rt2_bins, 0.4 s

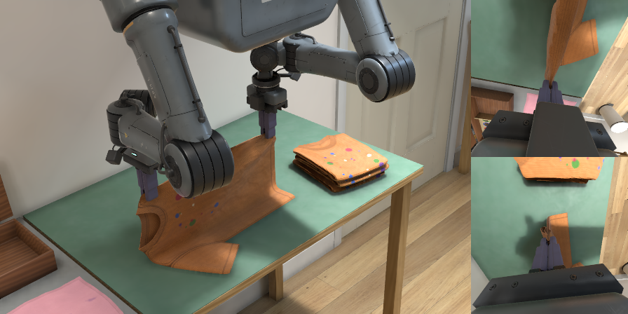R 181 -208 180, -1 0 -100, -100 -4 1, 5. L 166 176 180, 0 0 -100, -100 -4 0, 5. Base. Camera -930 877 973, 66 -58 -49, -68 -73 -5

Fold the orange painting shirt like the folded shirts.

0 133 129 123 127 130 128 236 134 128 123 129 131 128 237 128 128 128
